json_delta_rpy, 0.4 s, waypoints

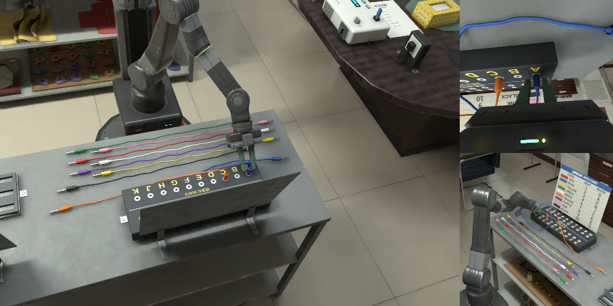R 655 212 77, 72 1 -70, 0 100 1, 23. Base. Camera 1375 -250 1232, -54 29 -79, 33 94 12

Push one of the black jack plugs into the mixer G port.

{"arm": {"position": {"x": -47.9, "y": 4.2, "z": 42.4}, "rotation": {"roll": -0.4, "pitch": 18.0, "yaw": -17.4}}, "base": {"forward": -0.1, "left": 0.0, "turn_left": 0.0}}
